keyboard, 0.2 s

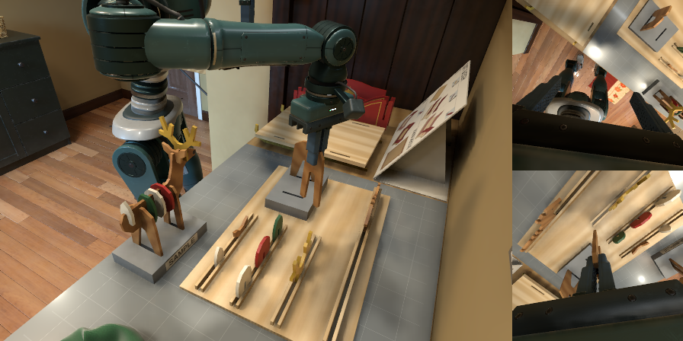R 120 331 543, 0 100 0, -82 0 -57, 5. L -17 169 898, 0 100 0, -8 0 -100, 110. Base. Camera 543, 1 56 83, 100 -2 0

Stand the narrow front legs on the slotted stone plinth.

R> a5 f11 w33 q9 x5
